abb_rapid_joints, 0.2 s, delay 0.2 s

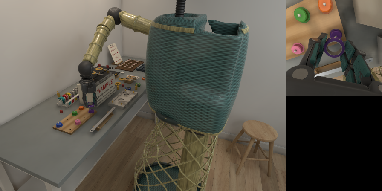R joints 104 9 61 115 -89 -61 -43, 529 144 939, 1 0 -100, -57 -82 0, 42. Torso joints 753. Base. Camera -202 945 1575, 36 -79 -49, -91 -42 2
MoveAbsJ [103.6,9.0,61.2,115.0,-88.8,-60.7,-43.2], vmax, fine, tool0;
g_MoveTo 42.4;
Set_torso [753.3];
Set_base [0.0,0.0,0.0];

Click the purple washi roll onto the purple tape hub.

MoveAbsJ [101.3,9.1,59.1,113.4,-91.3,-59.4,-43.8], vmax, fine, tool0;
g_MoveTo 30.9;
